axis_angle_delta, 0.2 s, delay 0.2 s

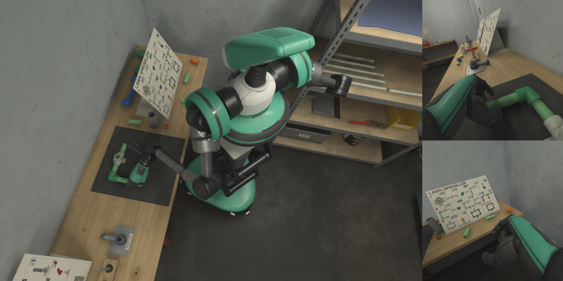R 265 -169 147, 5 77 -64, 100 1 8, 30, tips 15 15 124, 15 78 126, 6 44 74, -10 40 66, -21 39 60. L 134 562 36, 22 43 -88, 68 -71 -17, 22, tips 15 -21 124, 15 -73 126, 7 -43 73, -10 -40 64, -22 -40 57. Base. Camera -350 509 1305, 31 -29 -90, -58 -81 7

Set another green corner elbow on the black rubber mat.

right position: 0.0 0.0 0.0; gripper: 3.0; thumb: 0.0 0.0 0.0; index: 0.0 0.0 0.0; middle: 0.0 0.0 0.0; ring: 0.0 0.0 0.0; little: 0.0 0.0 0.0
left position: -1.8 -2.2 6.5; rotation: 0.01 -0.07 -1.00 16.2; gripper: 2.3; thumb: 0.0 0.1 0.0; index: 0.0 0.0 0.0; middle: -0.1 0.0 0.1; ring: 0.0 0.0 0.2; little: 0.1 0.1 0.1
base: 0.0 0.0 0.0
